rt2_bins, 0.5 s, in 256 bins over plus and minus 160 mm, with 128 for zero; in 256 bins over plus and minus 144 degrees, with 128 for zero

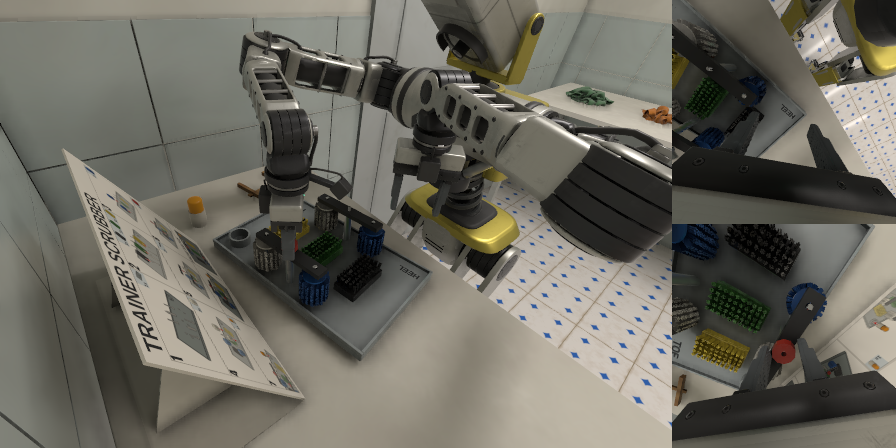R 437 -31 112, 0 0 -100, 57 82 0, 38. L 210 50 162, 0 0 -100, -68 73 0, 68. Base. Camera 664 355 511, -51 -60 -61, -79 61 7

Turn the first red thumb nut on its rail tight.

0 128 128 128 128 128 184 167 128 128 128 128 128 128 97 128 128 128
